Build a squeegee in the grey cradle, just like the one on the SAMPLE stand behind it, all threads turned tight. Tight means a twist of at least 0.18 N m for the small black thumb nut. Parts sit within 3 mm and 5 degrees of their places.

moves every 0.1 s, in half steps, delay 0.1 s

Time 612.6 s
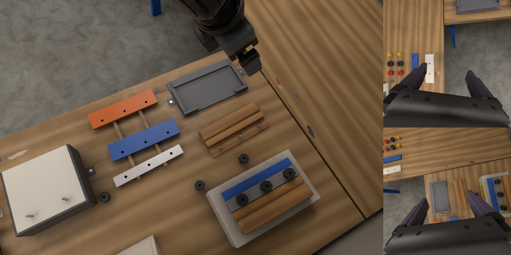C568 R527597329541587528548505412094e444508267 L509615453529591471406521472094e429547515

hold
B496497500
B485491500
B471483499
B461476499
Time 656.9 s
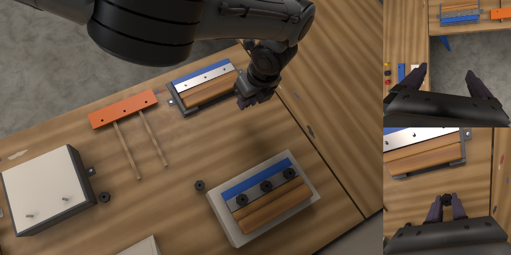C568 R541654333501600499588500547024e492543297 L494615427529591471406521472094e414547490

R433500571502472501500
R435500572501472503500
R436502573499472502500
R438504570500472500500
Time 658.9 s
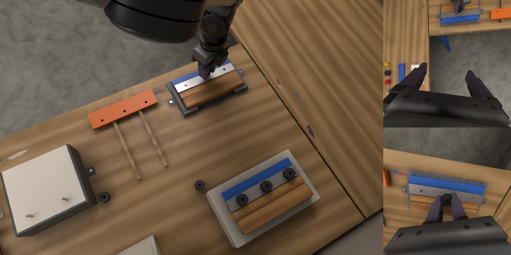C568 R519661358500600500568500573024e493546306 L494615427529591471406521472094e414547490

R500510500
R500510500
R500510500
R500508500
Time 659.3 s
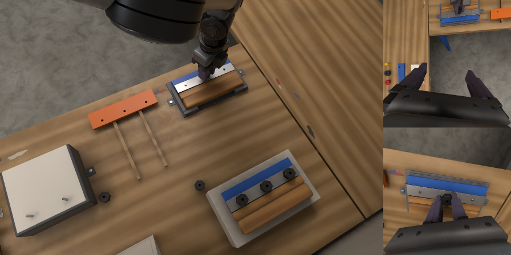C568 R519664358500600500568500573024e493547306 L494615427529591471406521472094e414546490

R500500500
hold
hold
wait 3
R500500500498526499500
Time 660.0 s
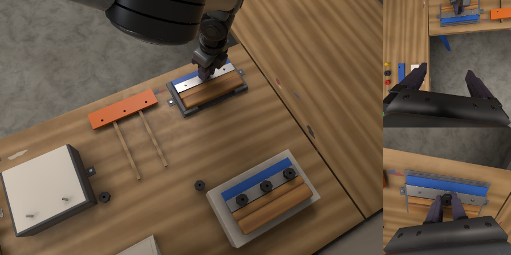C568 R519664358500600500568500573024e493547306 L494615427529591471406521472094e414547490

R500500500498556499500
R500500500500580500500
R500500500500596500500
R502500501500604500500
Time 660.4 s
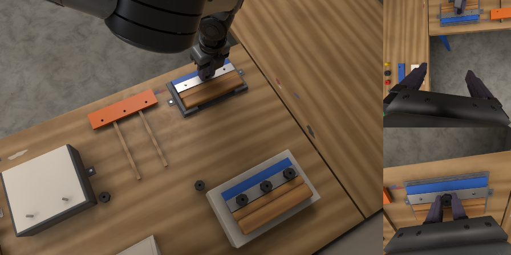C568 R519664358500600500594500535024e492551304 L494615427529591471406521472094e414547490

R502500501498604499500
R502500501498604499500
R502500501500604500500
R502500501500606500500
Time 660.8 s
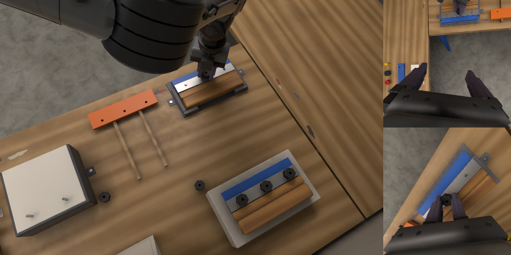C568 R518664358500600500590500457024e491555302 L494615427529591471406521472094e414547490

R504500500498606499500
R504500502498604499500e495514497
R504500500498604499500
R504500500498606499500
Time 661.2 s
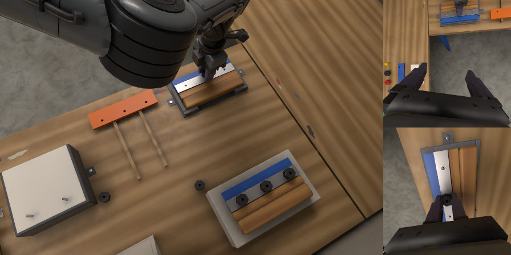C568 R518664358500600500532500405024e489559300 L494615427529591471406521472094e414547490

R504500500498606499500
R504500500498604499500
R505500498498604499500
R504500497498604499500e494512499
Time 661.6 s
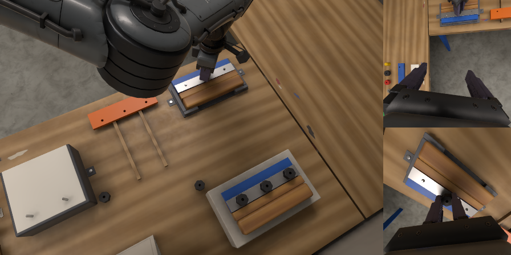C568 R518664358500600500455500411024e487564299 L494615427529591471406521472094e414547490

R504500497498606499500
R504500497498606499500
R504500497498604499500
R502500496498604499500
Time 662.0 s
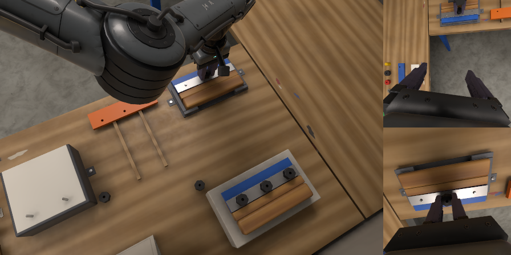C568 R519664358500600500402500480024e486567299 L494615427529591471406521472094e414546490

R502500496498604499500
R502500496498606499500
R502500496498606499500e496510500
R500500496498604499500
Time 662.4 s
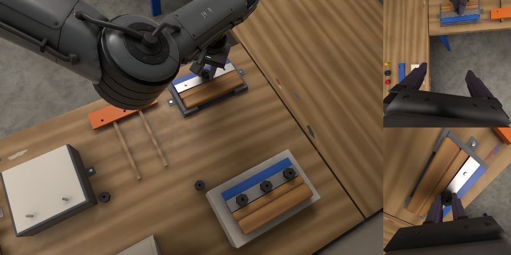C568 R519664358500600500418500557024e484571299 L494615427529591471406521472094e414546490

R500502496498604499500e500500500
R499502497498604499500
R499502497500602500511
R499502497500584500500
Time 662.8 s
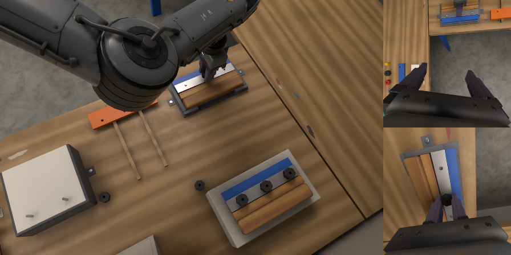C568 R519664358500600500482500598024e483572298 L494615427529591471406521472094e414546490

R498502499497560501500
R500502500498530499500
R500500500500510500500
hold
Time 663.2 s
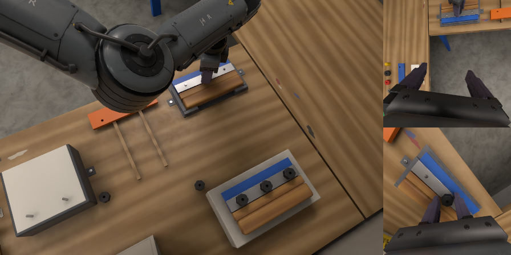C568 R519664358500600499510501599035e482574299 L494615427529591471406521472094e414547490

hold
hold
hold
R499500502500472500500
R499500502500444500500e507486499
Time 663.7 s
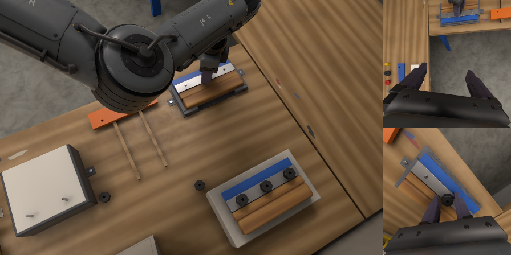C568 R519664357500600499508501600035e483573299 L494615427529591471406521472094e414547490

R500500500500422500500
R503500499500406500500
R500500500500398500500
R500498500500396500500
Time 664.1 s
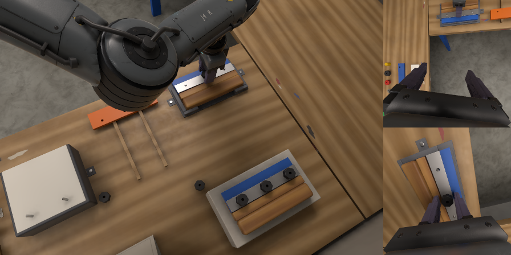C568 R519664358500600500447501585035e484570299 L494615427529591471406521472094e414547490

R500500500499398502500
R502500501499398502500
R500500500500398500500e511478501
R500500500500398500500
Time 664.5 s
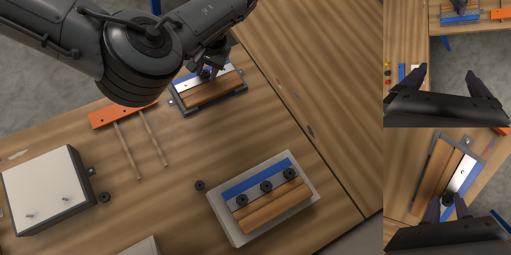C568 R519664358500600499403500523035e486566299 L494615427529591471406521472094e414547490

R500500500500398500500
R500500500500396500500
R500500500500396500500
R500498500499398502500
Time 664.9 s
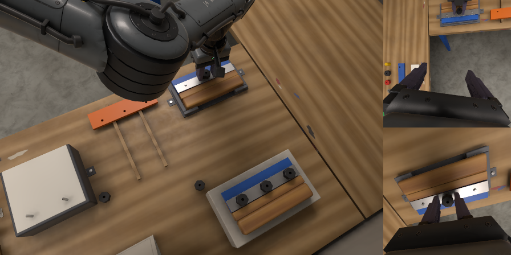C568 R519664358501600499421500439035e488563300 L494615427529591471406521472094e414547490

R500500500499398502500
R500500500502398501500e509478504
R498500499500398500500
R500498500500398500500
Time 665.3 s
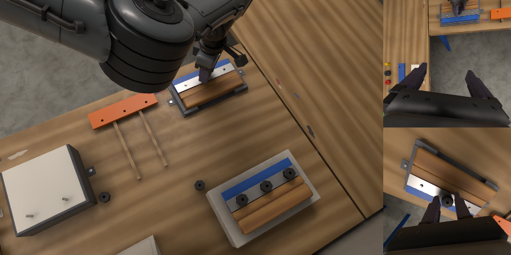C568 R519664357500600499487499401035e490559301 L494615427529591471406521472094e414547490

R499500502500396500500
R502500501500398500500
R501500498499398502500
R500500500500398500500
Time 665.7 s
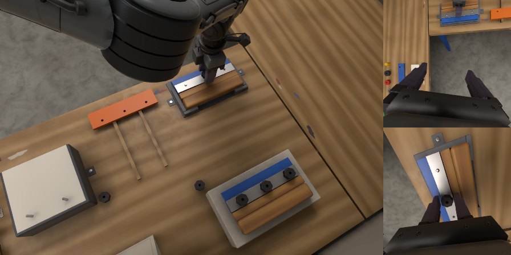C568 R519664358500600499553499415035e491555303 L494615427529591471406521472094e414547490

R500500500500398500500e508478511
R500500500499396502500
R502498501502396501500
R500500500502398501500
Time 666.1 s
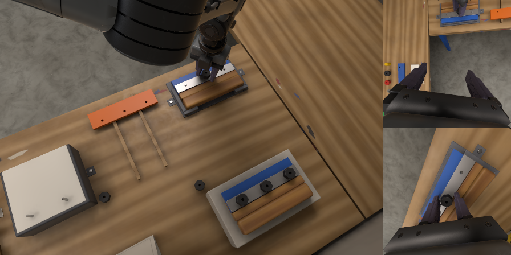C568 R519664358500600499598500478035e492551305 L494615427529591471406521472094e414547490

R499500497500398500500
R500500500500402500465e506474514
R500500500500420500500
R499500502500442500500
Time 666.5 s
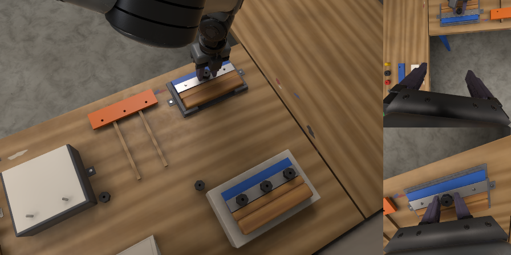C568 R519664358500600500587500550035e494546307 L494615427529591471406521472094e414546490

R500500500500468500500
hold
hold
R500500500
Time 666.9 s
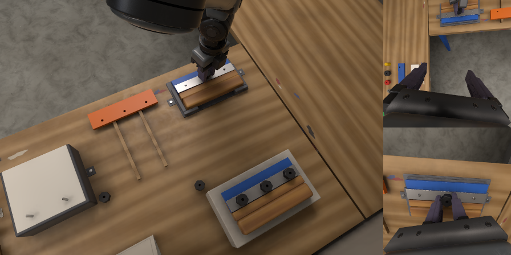C568 R519664358500600500575500566024e494545308 L494615427529591471406521472094e414546490

hold
hold
R500500500500526500500
R500500500500556500500
R500500500500578500500
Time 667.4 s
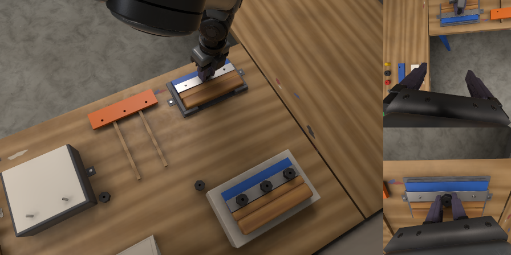C568 R519664358500600500590500543024e494546307 L494615427529591471406521472094e414546490

R500500500500594500500
R502500501500602500500
R502500501500602500500
R502500501500602500500
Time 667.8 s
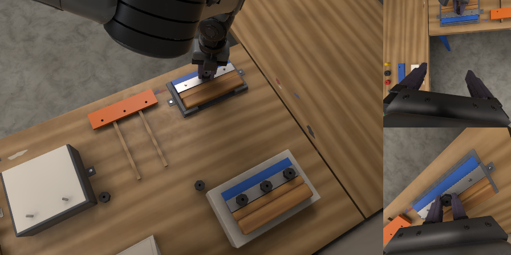C568 R519664358500600500597500478024e492551304 L494615427529591471406521472094e414546490

R502500501500602500500
R502500501500604500500
R502500501500604500500e497512496
R502500501500602500500
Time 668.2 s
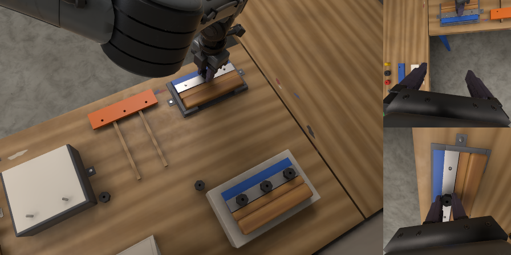C568 R518664358500600500553500415024e491555302 L494615427529591471406521472094e414547490

R503500499498602499500
R503500499498604499500
R503500499500602500500
R503500499498602499500
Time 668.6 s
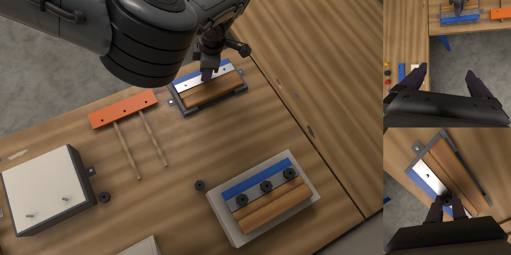C568 R518664358500600500478500402024e489559300 L494615427529591471406521472094e414547490

R503500499498604499500
R503500499500602500500
R504500497498602499500
R504500497498602499500
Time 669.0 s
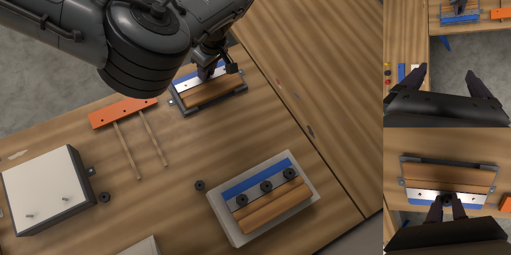C568 R519664358500600500416500446024e487564300 L494615427529591471406521472094e414547490

R504500497498602499500e493512496
R502500496498604499500
R502500496498604499500
R502500496498602499500
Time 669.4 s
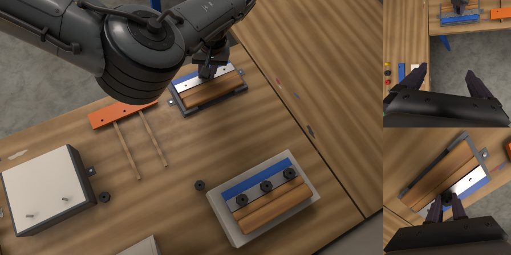C568 R519664358500600500402500522024e486567299 L494615427529591471406521472094e414547490

R501500498498602499500
R501500498498602499500e496510500
R501500498498602499500
R501500498498602499500
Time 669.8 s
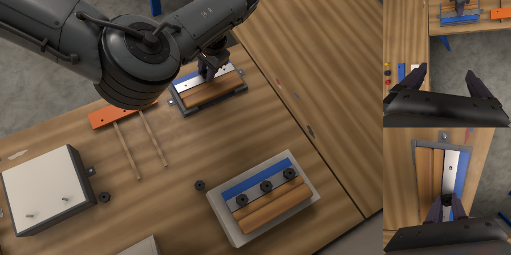C568 R519664358500600500446500584024e484570299 L494615427529591471406521472094e414547490

R501500498498600499511
R499500497500582500500
R501500498500558500500
R501500498498530499500
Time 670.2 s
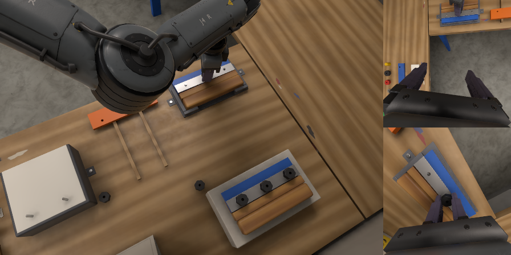C568 R519664357500600500507500600035e483574298 L494615427529591471406521472094e414547490

hold
hold
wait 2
R499500502
hold
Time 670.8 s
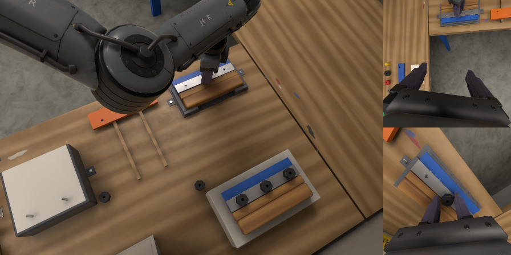C568 R519664357500600499509500600035e483574299 L494615427529591471406521472094e414547490

hold
hold
R500500500500474500500
R500500500500446500500
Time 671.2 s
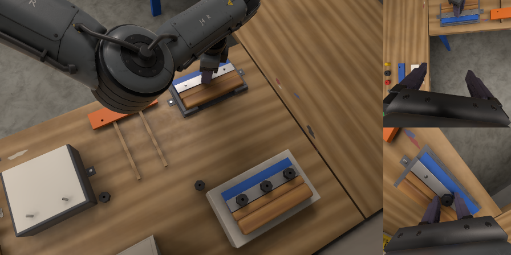C568 R519664358500600500500500600035e483574299 L494615427529591471406521472094e414547490

R500500500500422500500
R500500500499406502500e510480503
R500500500499400502500
R503500499500398500500
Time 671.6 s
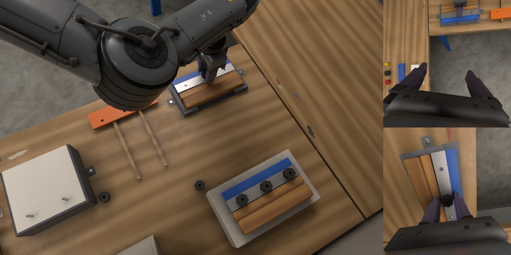C568 R519664358500600499438500579035e484570299 L494615427529591471406521472094e414546490

R499500497500398500500
R500500500500398500500
R500500500500398500500
R500498500500398500500e512478504
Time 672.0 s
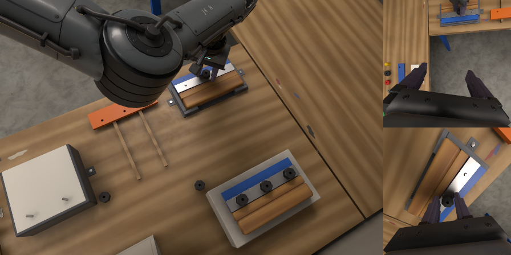C568 R519664358500600500401500512035e486567299 L494615427529591471406521472094e414547490

R500500500499398502500
R502500501499396502500
R499500502500396500500
R500498500500398500500
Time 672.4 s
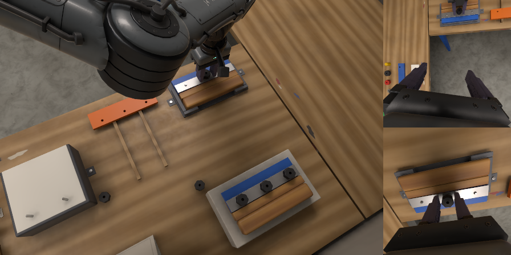C568 R519664358500600499428500431035e488563300 L494615427529591471406521472094e414547490

R500500500500398500500
R500500500502398501500
R498500499499398502500
R500500500500398500500e511476510
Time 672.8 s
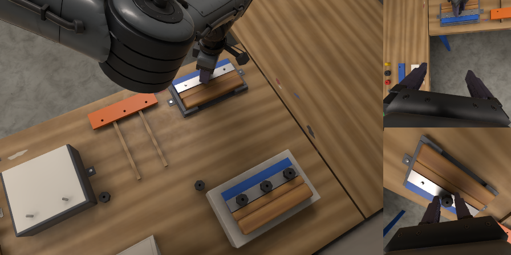C568 R519664357500600499487499401035e489560301 L494615427529591471406521472094e414547490

R501500503500398500500
R500500500500398500500
R498500499500398500500
R501500498500398500500
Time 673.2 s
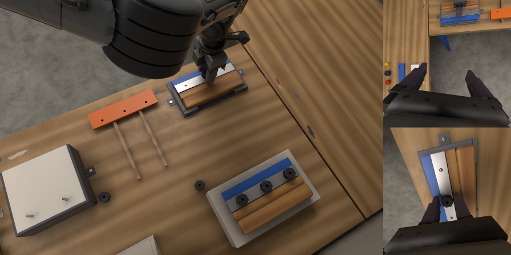C568 R519664358500600499561499421035e491555303 L494615427529591471406521472094e414547490

R502500501500396500500
R500500500499398502500
R500498500499398502500
R500500500500398500500e507474513
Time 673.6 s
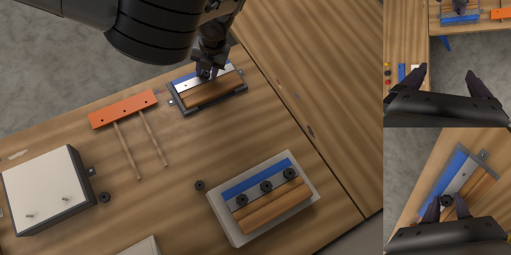C568 R519664358500600499599500487035e492551305 L494615427529591471406521472094e414547490

R500500500502398501500
R500500500499402502465
R500500500500420500500
R499500502500442500500
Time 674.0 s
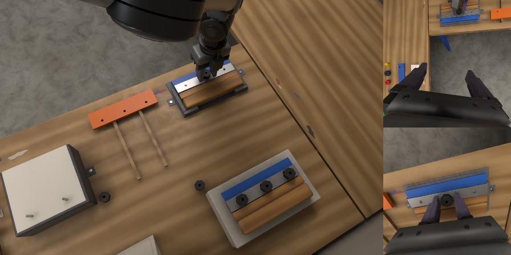C568 R519664358500600500581500559033e494546307 L494615427529591471406521472094e414546490

R501500498500468500500
hold
hold
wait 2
R500500500500526500500
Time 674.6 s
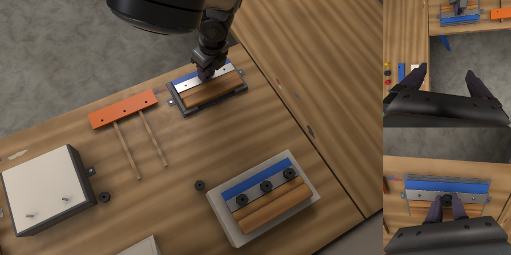C568 R519664358500600500575500566025e494546308 L494615427529591471406521472094e414546490

R500500500500556500500
R500500500500578500500
R502500501500594500500
R502500501500600500500
